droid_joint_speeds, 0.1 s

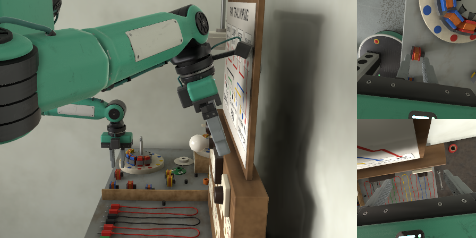R joints 70 54 -73 118 -118 86 -118, 573 -247 409, 35 0 -94, 0 -100 0, 110. L joints -31 19 10 114 22 -85 88, 263 401 62, 0 0 -100, 100 -1 0, 25. Torso joints 895. Base. Camera 502 -928 653, -1 96 -30, 100 1 1

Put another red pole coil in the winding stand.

[0.00, 0.00, 0.00, 0.00, 0.00, 0.00, 0.00, 0.00, 0.01, -0.06, -0.03, -0.14, -0.07, 0.14, 0.01, 0.77, 0.000, 0.000, 0.000, 0.00]
